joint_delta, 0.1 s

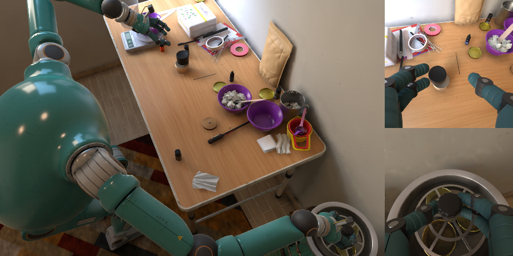R joints 51 73 -9 62 -129 39 -65, 671 -675 15, 68 -33 -66, -42 -91 3, 23, tips 0 -20 144, 12 19 146, -12 22 146. L joints 97 108 -53 137 -110 47 -40, 542 239 220, 68 -29 -67, -38 -92 0, 55, tips 0 37 145, 12 -36 146, -12 -36 146. Torso joints 231. Base. Camera 163 -665 1030, 25 49 -84, 85 -52 -5

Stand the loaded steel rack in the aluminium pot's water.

R498501501504498502504485t500526487i500481493m500474489 L500501500500500499500501t500500500i500500500m500499500 B500500500
